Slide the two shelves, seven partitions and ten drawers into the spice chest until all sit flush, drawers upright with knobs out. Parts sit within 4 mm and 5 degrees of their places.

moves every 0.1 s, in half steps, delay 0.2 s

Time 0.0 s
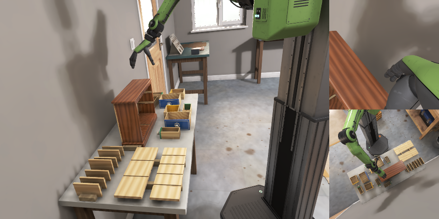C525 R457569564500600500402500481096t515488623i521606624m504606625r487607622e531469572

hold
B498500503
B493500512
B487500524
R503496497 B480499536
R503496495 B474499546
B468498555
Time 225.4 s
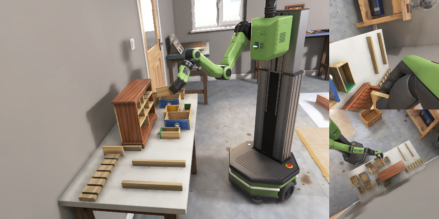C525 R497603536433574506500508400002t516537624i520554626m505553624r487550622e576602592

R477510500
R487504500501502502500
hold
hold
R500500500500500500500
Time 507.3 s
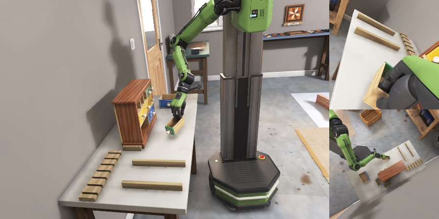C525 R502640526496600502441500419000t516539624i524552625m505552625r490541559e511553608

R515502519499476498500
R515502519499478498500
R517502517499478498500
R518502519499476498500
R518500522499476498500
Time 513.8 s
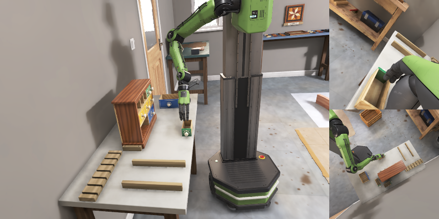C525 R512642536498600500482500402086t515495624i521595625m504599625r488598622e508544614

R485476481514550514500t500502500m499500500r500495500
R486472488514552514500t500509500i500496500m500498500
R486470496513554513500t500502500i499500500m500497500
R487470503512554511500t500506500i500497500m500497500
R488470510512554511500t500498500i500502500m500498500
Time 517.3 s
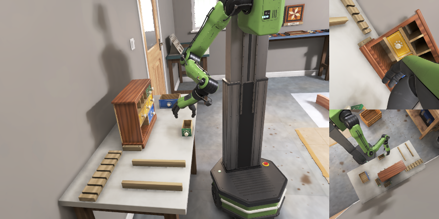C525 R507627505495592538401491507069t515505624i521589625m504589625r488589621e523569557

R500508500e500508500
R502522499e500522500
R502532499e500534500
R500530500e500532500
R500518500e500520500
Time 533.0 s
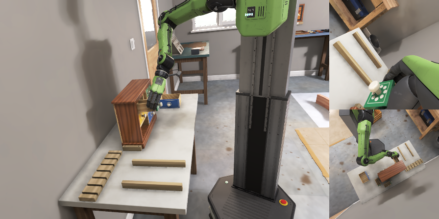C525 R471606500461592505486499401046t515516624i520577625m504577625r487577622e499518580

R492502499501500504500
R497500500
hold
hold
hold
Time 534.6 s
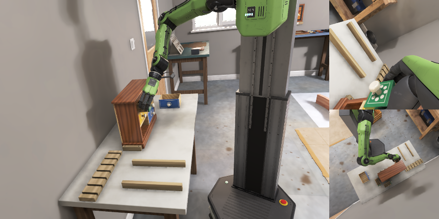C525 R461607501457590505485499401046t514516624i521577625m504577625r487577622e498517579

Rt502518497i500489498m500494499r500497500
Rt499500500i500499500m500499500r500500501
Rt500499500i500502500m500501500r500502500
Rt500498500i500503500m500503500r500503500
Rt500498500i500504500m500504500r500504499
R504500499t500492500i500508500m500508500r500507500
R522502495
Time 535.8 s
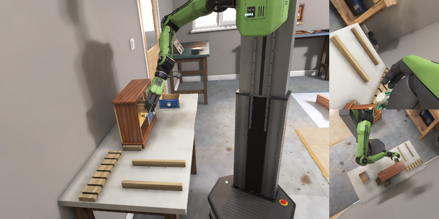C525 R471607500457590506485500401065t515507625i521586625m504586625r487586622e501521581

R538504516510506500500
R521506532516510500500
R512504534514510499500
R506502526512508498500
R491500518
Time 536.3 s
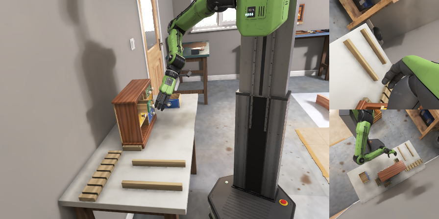C525 R482607504458589516480508402064t515507625i521586625m504586625r487586622e510528585

R476500509
R468500505
R468500505
R470500504
R471500505
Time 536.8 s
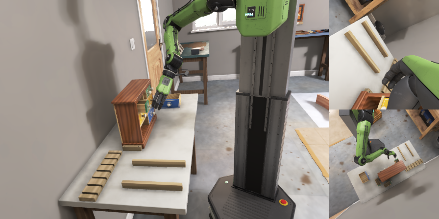C525 R477608507459589520478511403064t515507625i521586625m504586625r487586622e504522584

R471498505
R470498504
R471500503500500500500
R475500504
R485498504
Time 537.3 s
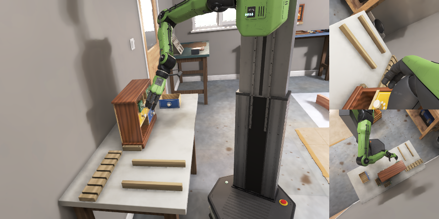C525 R469608509459589520478512403064t515507625i521586625m504586625r487586622e497515580

R496498501
hold
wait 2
R498500501
R496500501
hold
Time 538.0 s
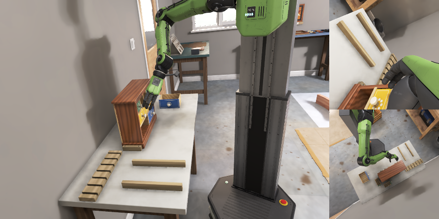C525 R466607509459589520478512403064t515507625i521586625m504586625r488586622e495512578

hold
R516502500r499501500
R533502497
R543500493
R543498493
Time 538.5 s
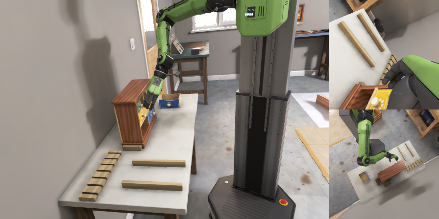C525 R468608509459589520478512403064t514507625i521586625m504586625r487586622e496513579

R535498495501500502500t501501500
R525500496
R513500497
hold
hold
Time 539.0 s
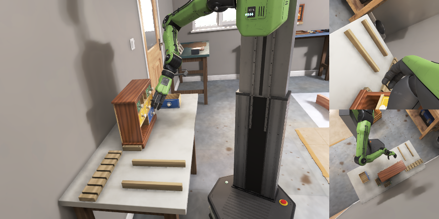C525 R477608508458588521478512403064t515508625i521586625m504586625r487586622e503521583

hold
hold
R493484495503506503500t500508500i500492500m500491500r500492500
R485464491503514507500t500511500i500488500m500488500r500488500
R476446489504522512500t500511500i500488500m500488500r500488500
R468434489503530516500t500510500i500488500m500488500r500488500
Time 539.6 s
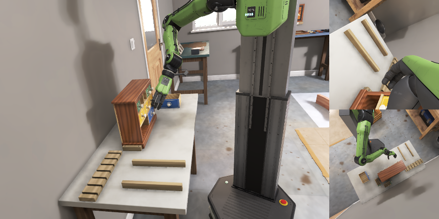C525 R477606507458588522476512404061t515509625i521585625m504585626r487585622e503521583

R465428492498538520500t500510500i500495500m500495500r500495500
R462426497493544521500t500504500i500494500m500494500r500495500
R463432504488546520500t500504500r500497500
R462440507484548518500t500502499m500498499
R462446507483548517500t500510498i500494499m500496499
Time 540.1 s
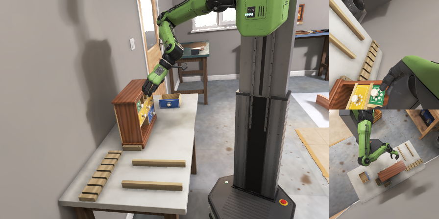C525 R468589506454582535447506416030t515525625i521569626m504569626r487570622e496517578

R465452508480546516500t500501500i500499500m501500500
R469460509477544513500i500501500
R470466511477542513500m500502500
R473472511479538512500
R478478510480534511500
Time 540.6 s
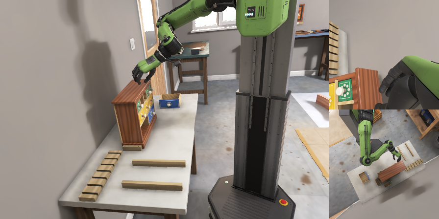C525 R459576508459582539417484447022t515528624i521565625m504566625r487567622e496522575

R483486508482528507500
R487490506485524507500
R489492506488518504500
R494496505493512503500
R497498503497506503500
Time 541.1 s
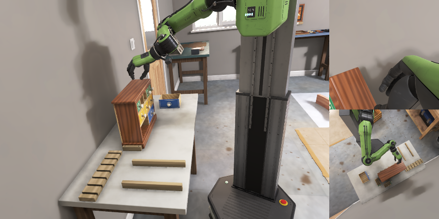C525 R454571510464586536407471476025t515527624i521567625m504567625r487567622e496526573

hold
R500500500500500500500
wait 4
R500498497
hold
hold
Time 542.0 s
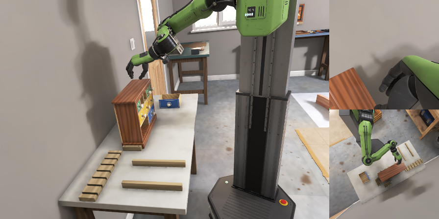C525 R453570511465587534406468485025t515527624i521567625m504567625r487567622e496527573

hold
B500500497
B500500489
B500500477
R503500503 B500500464
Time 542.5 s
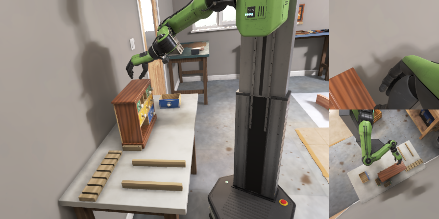C525 R453570512465587534406468486025t515527624i521567625m504567625r487567622e496527573

R501500504 B500500453
B500500444
R501500502 B500500436
B500500430
R501500502500502500500 B500500425
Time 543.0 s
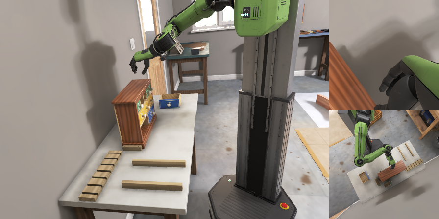C525 R455570536471587540405468501025t515527624i521567625m504567625r487567622e506527587

B500500423
B500500423
B500500425
B500500428
B500500433
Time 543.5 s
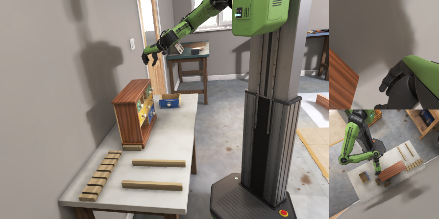C525 R467571577484587546410468528025t515527624i521567625m504567625r487567622e530527611

R500498497 B500500441
B500500451
B500500462
B500500473
R497500497500498500500 B500500485
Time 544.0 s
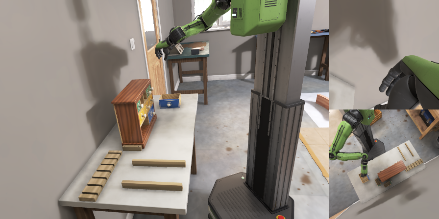C525 R485570605494587549418468548025t515527624i521567625m504567625r487567622e555527625

hold
hold
hold
hold
R500498500
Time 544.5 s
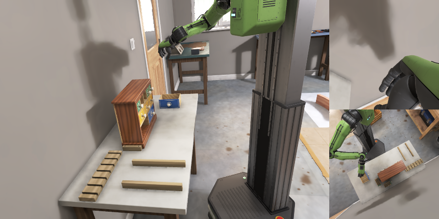C525 R488570609496587549420468550025t515527624i521567625m504567625r487567622e561527627

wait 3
R500506500e500506500
R500518500e500520500
R500534500e500534500
R500546500e502542499
R499554498e503548500
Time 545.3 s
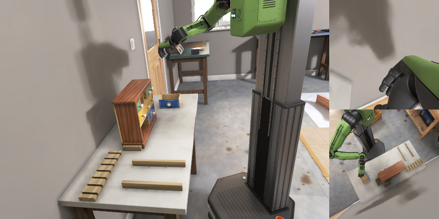C525 R488572609496587549420468550025t515527624i521567625m504567625r487567622e561529627

R500552497e502548499
R500548497e502546499
R500546497e500546500
R499544498e500546500
R499546498e500546500
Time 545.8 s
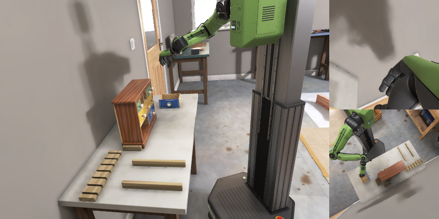C525 R488586609496588548419469550025t515527624i521567625m504567625r487567622e562541627

R499544498e500546500
R500544497e500546500
R500538497e497544500
R500524497e497534500
R499510498e499516498
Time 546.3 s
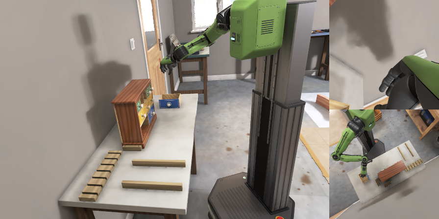C525 R488598609496587548419469550025t515527624i521567625m504567625r487567622e562554627

R500502500
hold
hold
hold
R497506505495508504500
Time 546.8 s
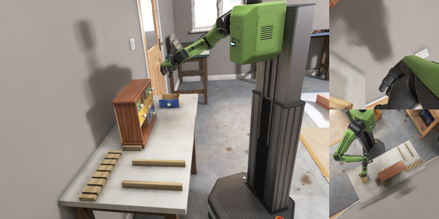C525 R488601609496587549420468550025t515527624i521567625m504567625r487567622e561558627

R494512512491518508500
R493518516487528513500
R491522520484534515500
R491528520483538517500
R492532519483540517500
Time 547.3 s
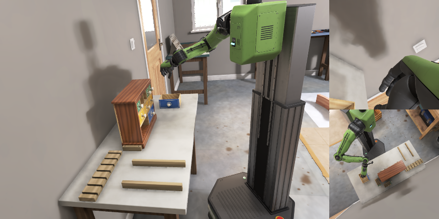C525 R487603611497590544428467562025t515527624i521567625m504567625r487567622e562562625

R494534515483540517500
R495536509481542515500
R494536505481540515500
R494538499483540514500
R496540495483540514500
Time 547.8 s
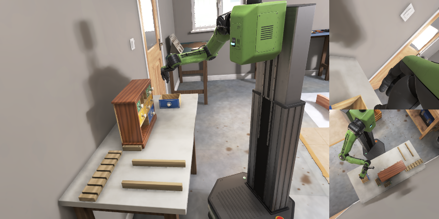C525 R485613615496596528462472588025t515527624i521567625m504567625r487567622e561575617

R495540491483538511500
R494540487483536508500
R494540487487534506500
R495542491489526499500
R496542495491520492500
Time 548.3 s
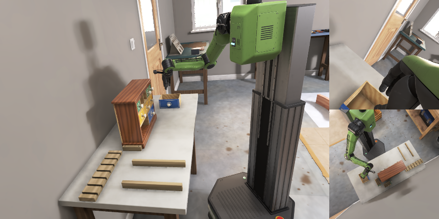C525 R483624612493599514499486599025t515527624i521567625m504567625r487567622e556585607

R497536500492514491500
R498526501497508493500
R501514502497504497500
hold
R502500499500500500500
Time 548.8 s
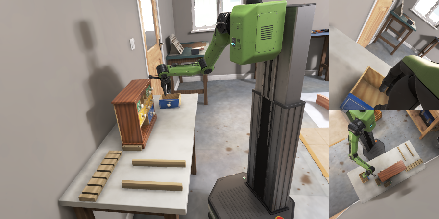C525 R483634611500600507516493598025t515527624i521567625m504567625r487567622e551590599

hold
R500502500
R500518500497500500500
R502540499
R504552499494500499500
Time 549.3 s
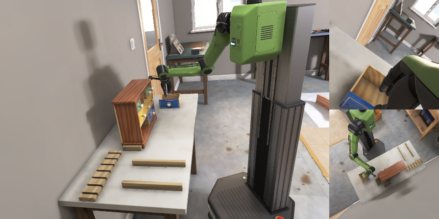C525 R483635611501600506517494598025t515527624i521567625m504567625r487567622e551591599

R503552500494500499500
R500544500496500501500
R500532500497500503500
R502518499
hold
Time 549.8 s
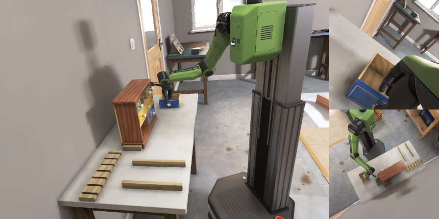C525 R483647611501600501517499599025t515527624i521567625m504567625r487567622e552593595

R500500500500500500500
hold
Rt500505500i500496500m500497500r500495500
Rt500506500i500495500m500496500
Ri500495500m500496500r500494500
Rt500505500i500495500m500496500r500494500
Rt500505500i500495500m500496500r500494500
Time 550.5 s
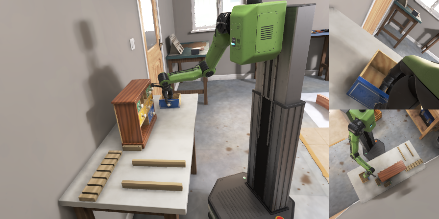C525 R483649611500600501517499599019t515530625i521564625m504565625r487564622e553594595

Ri500495500m500496500r500494500
Rt500505500i500494500m500496500r500494500
Rt499500500i500494500m500496501r500494500
Rm500496501r500499499
Rt500500499i500499499m500495500
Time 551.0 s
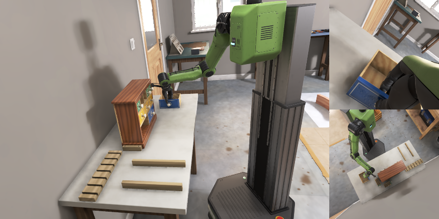C525 R483649611500600501517499599007t515536625i521557626m504559625r487556622e553594595

Rm500494499
Rt501515496i499491497m500497498r501498499
Rt503527490i499483494m501494496r501497499
Rt504536483i498478490m501492494r501496498
Ri498479490m501491495
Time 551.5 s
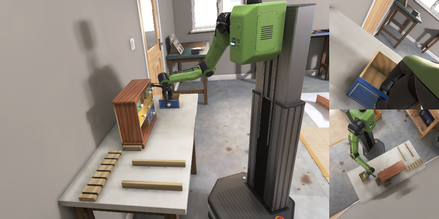C525 R483649611500600501517499599005t515535625i521554625m504554626r487555621e553594595

Ri497479490
hold
hold
hold
Rt505533484
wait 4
Rt504533484
hold
hold
hold
R499496498
R499482498e499484498
R499464498e500466500
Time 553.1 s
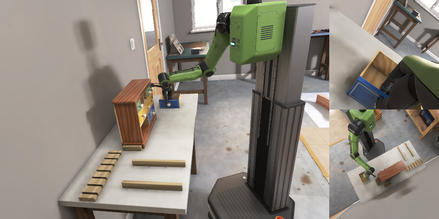C525 R483649611500600501517499599002t515537624i521553626m505554625r488554621e553594595

R502452499e500456500
R502450499e501454502
R502452499e500454500
R501464502e500462500
R501482502
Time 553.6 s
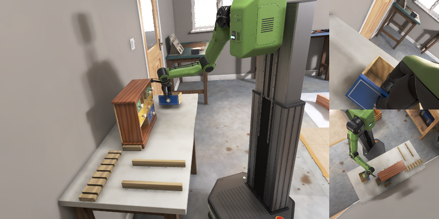C525 R483640611500600501517499599002t516538624i521555626m505554625r488554621e553585595

hold
hold
hold
hold
R521500507503498497500
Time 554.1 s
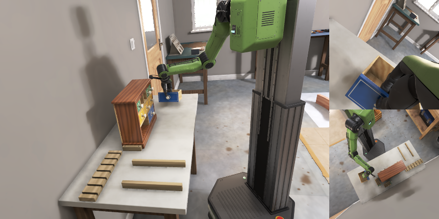C525 R483635611500600501517499599002t516538624i521555626m505554625r488554621e553580595

R545502515508496494500
R570504523511494491500
R588504530513494487500
R603502530514492486500
R611498526515488483500
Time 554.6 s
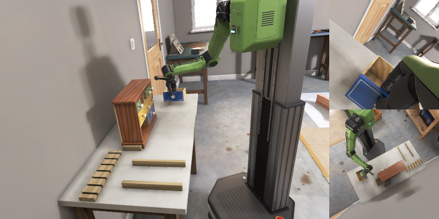C525 R495636615505600507513493599002t516538624i521555626m505554625r488554621e560580599

R614490524513486482500
R613486519513486482500
R614480514511486481500
R613476510509484480500
R610470506508484478500
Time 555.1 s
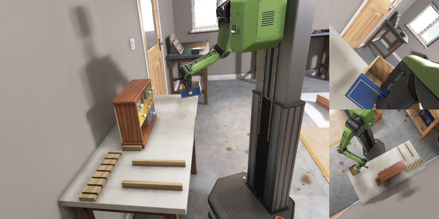C525 R525635621518596520499480598002t516538624i521555626m505554625r488554621e580570611

R608466503507484477500
R597466496504486479500
R585468494502488480500
R571470492501490482500
R558472492500492484500
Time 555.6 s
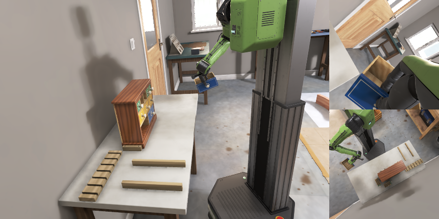C525 R554626622532590529480476595002t516538624i521555626m505554625r488554621e594553622

R543478493500494487500
R530484496500496490500
R516490497
hold
R500498500500500500500
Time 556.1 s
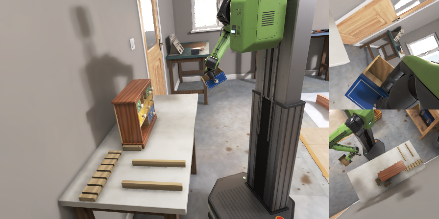C525 R567620621540586531471479594002t516538624i521555626m505554625r488554621e598542625

hold
hold
hold
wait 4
B500500502
B498500508
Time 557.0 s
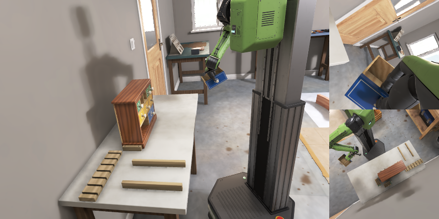C525 R567620621540586531471479594002t516538624i521555626m505554625r488554621e598542626

B496500518
B495500529
B493500538
B491500546
R499498498 B490499553
